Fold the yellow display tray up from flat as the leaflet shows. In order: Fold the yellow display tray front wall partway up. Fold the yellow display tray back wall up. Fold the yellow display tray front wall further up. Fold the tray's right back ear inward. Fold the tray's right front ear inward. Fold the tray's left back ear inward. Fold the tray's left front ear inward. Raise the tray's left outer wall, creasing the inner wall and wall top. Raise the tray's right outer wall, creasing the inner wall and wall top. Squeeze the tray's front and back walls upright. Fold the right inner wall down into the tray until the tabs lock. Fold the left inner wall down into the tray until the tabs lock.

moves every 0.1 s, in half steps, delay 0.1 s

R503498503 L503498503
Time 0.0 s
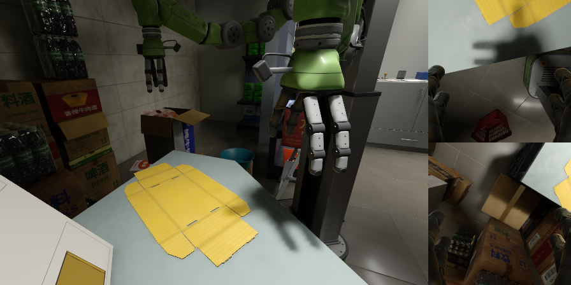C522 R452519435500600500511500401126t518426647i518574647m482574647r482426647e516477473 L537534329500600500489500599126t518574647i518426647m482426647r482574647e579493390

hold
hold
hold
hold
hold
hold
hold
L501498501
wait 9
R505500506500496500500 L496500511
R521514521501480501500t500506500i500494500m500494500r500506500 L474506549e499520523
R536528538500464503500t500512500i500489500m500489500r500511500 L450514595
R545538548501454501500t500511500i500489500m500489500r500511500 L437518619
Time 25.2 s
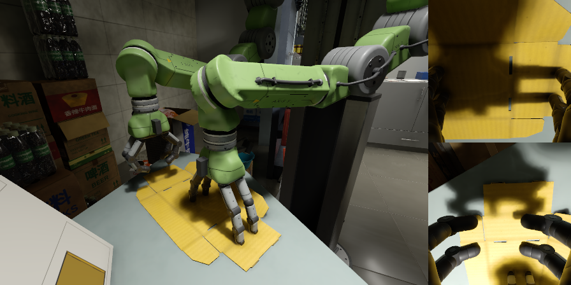C522 R460563367501600500576499565044t518470631i518530630m482530631r482469631e514507421 L502572333499600499562500422126t518574646i518426646m482426647r482574647e574506362

hold
Lt500495502
hold
Lr500497500
R502500500
Lt499495503
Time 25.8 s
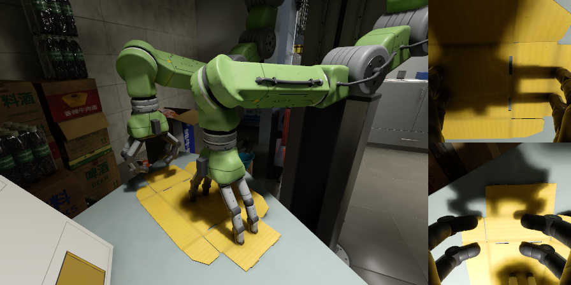C522 R460563367500600500576500565044t518470631i518530630m482530631r482469631e514507421 L502572333499600500562500422126t519574646i518426647m482426647r482574646e574506362

hold
hold
R511476472504500497500 Lt499494502r500498501
R524458443505500495500
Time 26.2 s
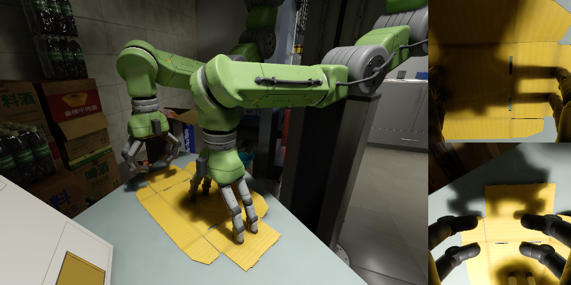C522 R460563367500600500576500565044t518470631i518530630m482530631r482469631e514508421 L502572333500600500562500422126t518574647i518426647m482426647r482573646e573506362

R530476421507500495500 Li500507502r500499501
R534522418507500493500 Lt500495502r500499502
R526560432506500491500
R518580456505500493500
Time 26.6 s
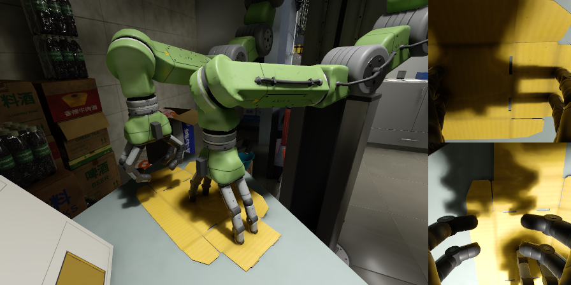C522 R466562352505600505576493565044t518470631i518530630m482530631r482469631e511501410 L502572333500600500562500422126t518574647i518426646m482426647r482574647e573506362

R510570480
R507548497
R512528510498502500500
R522518520 Lt499495501r500498500
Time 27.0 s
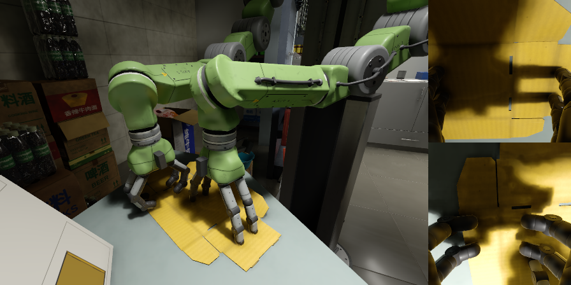C522 R469574348508599507576490565044t518470631i518530630m482530631r482469631e509500404 L502572333499600499562500422126t519574647i518426646m482426647r482574647e574506362

R522496520
R522482520 Lt499496501i500507503
R519468515 Li500507503
R519466515
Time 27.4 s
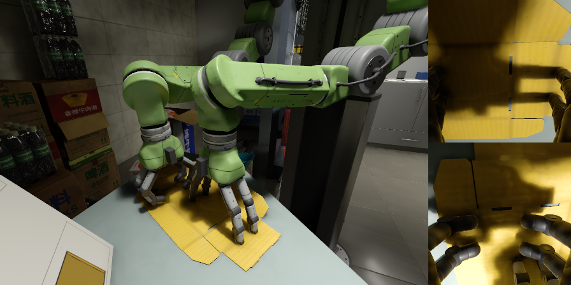C522 R473572352507600506576490564044t518470631i518530630m482530631r482469631e514505409 L502572333499600499562500422126t518574646i518426646m482426647r482574647e574506362

R524470520 Lt499495502
R529478525
R531488527
R531498527
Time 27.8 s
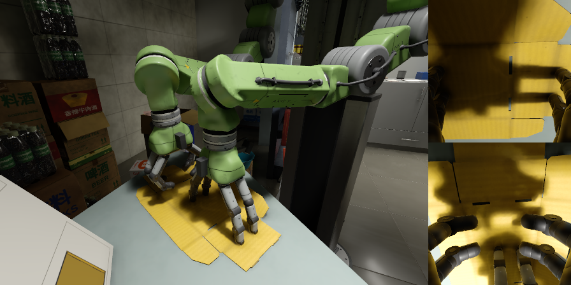C522 R479566357507600506576491564044t518470631i518530630m482530631r482469631e518507414 L502572333499600500562500422126t518574646i518426647m482426647r482574646e573506362

R529506525
R524510522
R517510513
R503502506
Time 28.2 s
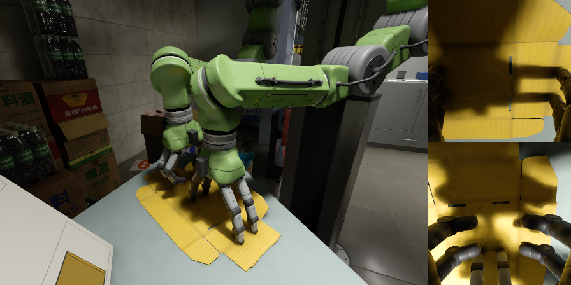C522 R484567362507600506576490564044t518470631i518530630m482530631r482469631e523510420 L502572333499600500562500422126t518574646i518426647m482426646r482574646e573506362

R474482505498500502500
R447464510495500505500
R428468515493500507500
R418482517493500507500 Lt500494503
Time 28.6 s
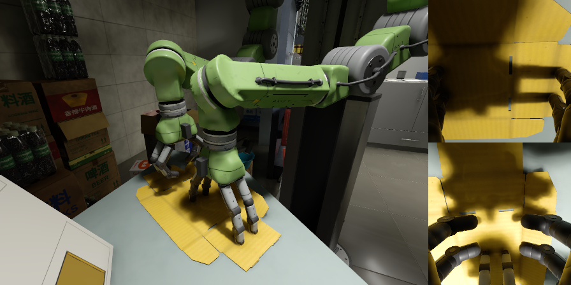C522 R478563364505600504576493564044t518470631i518530630m482530631r482469631e522509421 L502572333499600500562500422126t518574646i518426647m482426646r482574646e573506362

R416500518495500507500
R422510517495500507500
R451512511 Lr500499501
hold
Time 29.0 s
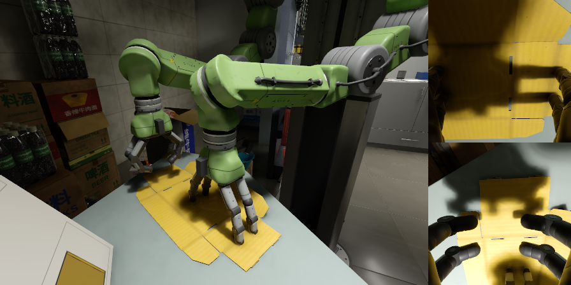C522 R461563367501600500576499564044t518470631i518530630m482530631r482469631e515508421 L502572333500600499562500422126t519574647i518426647m482426647r482574646e573506362

hold
hold
Lt499495502m500501501
R501498492
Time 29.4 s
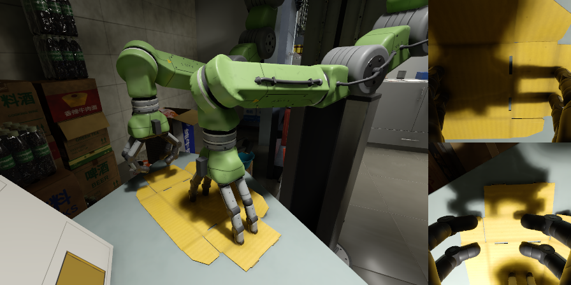C522 R460563368500600500576500564044t518470631i518530630m482530631r482469631e514508421 L502572333499600499562500422126t519574647i518426647m482426647r482574647e573506362

R503486463502500498500 Li500506503
R510476431505498495500 Lt499495501
R511490408507498493500
R513518406507498493500 Lm500501500
